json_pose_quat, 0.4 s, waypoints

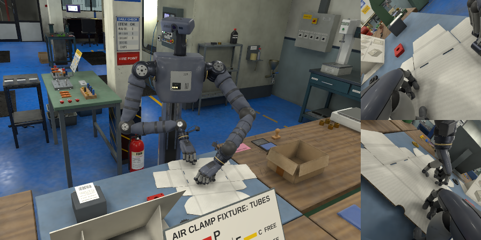R 361 29 2, 14 3 -99, 97 21 14, 26, tips 17 18 107, 16 74 108, 6 44 74, -10 40 66, -21 39 59. L 545 60 -2, 2 -1 -100, -21 98 -1, 23, tips 15 -20 106, 17 -73 107, 6 -44 74, -10 -40 66, -22 -39 59. Base. Camera 1613 -344 851, -89 21 -41, 20 98 6
{"right": {"position": [0.361, 0.029, 0.002], "rotation": [0.045, 0.627, 0.776, 0.055], "gripper": 0.026, "thumb": [0.017, 0.018, 0.107], "index": [0.016, 0.074, 0.108], "middle": [0.006, 0.044, 0.074], "ring": [-0.010, 0.040, 0.066], "little": [-0.021, 0.039, 0.059]}, "left": {"position": [0.545, 0.060, -0.002], "rotation": [0.009, -0.108, 0.994, -0.006], "gripper": 0.023, "thumb": [0.015, -0.020, 0.106], "index": [0.017, -0.073, 0.107], "middle": [0.006, -0.044, 0.074], "ring": [-0.010, -0.040, 0.066], "little": [-0.022, -0.039, 0.059]}, "base": [0.000, 0.000, 0.000]}

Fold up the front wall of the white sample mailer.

{"right": {"position": [0.371, 0.029, 0.019], "rotation": [0.045, 0.627, 0.775, 0.055], "gripper": 0.024, "thumb": [0.017, 0.019, 0.106], "little": [-0.021, 0.039, 0.060]}, "left": {"position": [0.538, 0.061, -0.025], "rotation": [-0.001, -0.107, 0.994, 0.002], "gripper": 0.028, "thumb": [0.022, -0.019, 0.109], "index": [0.015, -0.082, 0.112], "middle": [0.006, -0.044, 0.075], "little": [-0.021, -0.039, 0.059]}}
